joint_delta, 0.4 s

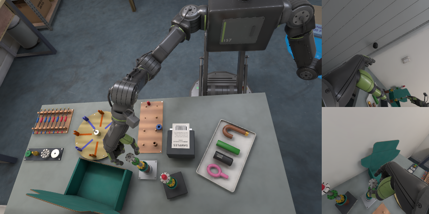R joints 85 33 -32 57 31 -89 60, 690 -391 276, 35 29 -89, 62 -78 -1, 29, tips 15 17 125, 15 77 126, 6 43 74, -10 40 65, -22 40 58. L joints 16 25 56 128 85 -89 76, 380 366 286, 48 -87 8, -88 -47 12, 96, tips 15 12 123, 21 -106 124, 4 -106 125, -13 -107 122, -28 -104 102. Torso joints 273. Base. Camera 798 -166 878, -43 -20 -88, -12 98 -17

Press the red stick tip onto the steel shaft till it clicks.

R494525512535511476495495t500506500i500493500m500500500r500500501l501499501 B500500500
